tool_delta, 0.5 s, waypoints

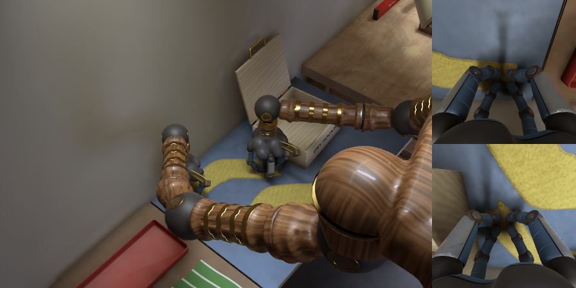R 76 1452 1192, 0 100 0, -99 0 -13, 23, tips 0 -21 179, 22 0 179, 0 22 179, -21 0 179. L -201 1452 1091, 0 100 0, 8 0 -100, 25, tips 0 21 179, 22 0 179, 0 -23 179, -23 0 178. Base. Camera 1471, -5 74 67, 100 7 0

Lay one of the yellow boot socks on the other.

R500505502500500500482t500510500i491500500m500491500r507500500 L505495502500500500485t500492500i492500500m500508500r508500500 B500500500
